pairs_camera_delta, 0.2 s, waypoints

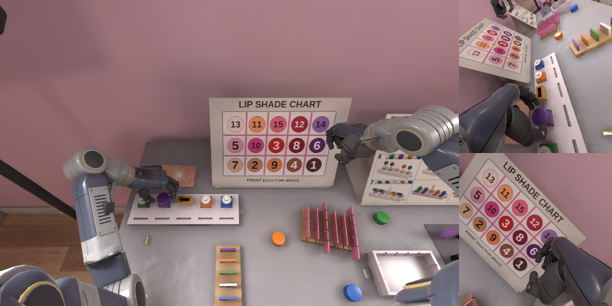R 289 3 589, -1 61 79, -20 -78 59, 9, tips 17 30 106, 18 64 108, 7 43 74, -10 40 66, -21 39 60. L -208 134 652, 0 60 80, -95 25 -19, 43, tips 16 -18 124, 24 -76 125, 6 -76 125, -10 -41 62, -22 -39 55. Base. Head 0 53. Camera 663, 0 -60 -80

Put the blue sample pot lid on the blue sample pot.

R: position x=+17 y=-13 z=+10 rotation rx=+0.1 ry=+0.1 rz=+0.0 thumb thumb_x=+0 thumb_y=+0 thumb_z=+0 index index_x=+0 index_y=-1 index_z=+0 middle middle_x=+0 middle_y=+0 middle_z=+0 ring ring_x=+0 ring_y=+0 ring_z=+0 little little_x=+0 little_y=+0 little_z=+0 | L: position x=+10 y=-2 z=-10 rotation rx=-0.1 ry=-0.4 rz=-0.4 grip=+4 thumb thumb_x=-1 thumb_y=+1 thumb_z=+0 index index_x=+0 index_y=-2 index_z=+0 middle middle_x=+1 middle_y=-2 middle_z=+0 ring ring_x=+0 ring_y=+0 ring_z=+2 little little_x=+0 little_y=+0 little_z=+1 | base forward=+0 left=+0 turn_left=+0.0
